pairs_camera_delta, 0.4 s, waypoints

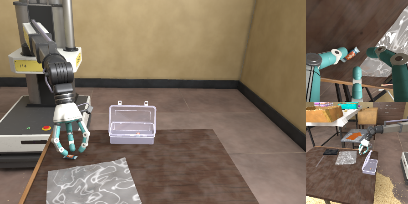R -260 152 839, 14 99 5, 34 0 -94, 39, tips 0 -28 147, 24 14 146, -24 14 147. Camera 529, 5 -91 -41

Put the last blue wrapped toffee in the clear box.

position x=+1 y=+13 z=+5 rotation rx=+7.9 ry=-1.5 rz=+4.4 grip=+1 thumb thumb_x=+0 thumb_y=+1 thumb_z=+0 index index_x=-1 index_y=+0 index_z=+0 middle middle_x=+0 middle_y=+0 middle_z=+0
